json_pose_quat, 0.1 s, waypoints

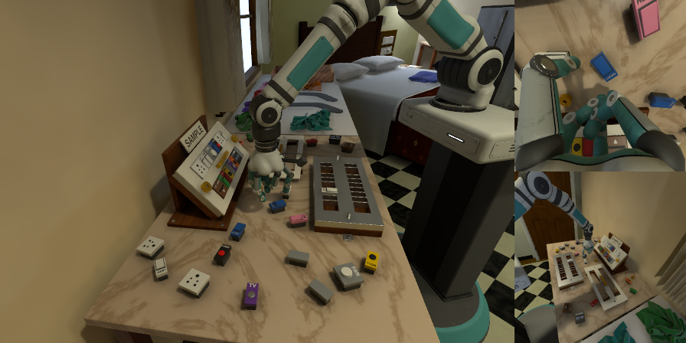R 659 47 835, 0 0 -100, 98 18 0, 46, tips 0 -59 147, -20 7 91, 12 17 148, -6 12 146, 14 4 117. Base. Camera 779 684 1294, -13 -85 -51, -98 17 -5
{"arm": {"position": [0.659, 0.047, 0.835], "rotation": [0.002, 0.639, 0.769, 0.000], "gripper": 0.046, "thumb": [0.000, -0.059, 0.147], "index": [-0.020, 0.007, 0.091], "middle": [0.012, 0.017, 0.148], "ring": [-0.006, 0.012, 0.146], "little": [0.014, 0.004, 0.117]}, "base": [0.000, 0.000, 0.000]}

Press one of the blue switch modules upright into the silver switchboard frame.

{"arm": {"position": [0.657, 0.070, 0.836], "rotation": [0.001, 0.634, 0.773, 0.000], "index": [-0.020, 0.007, 0.093], "middle": [0.012, 0.016, 0.148], "little": [0.016, 0.005, 0.114]}}
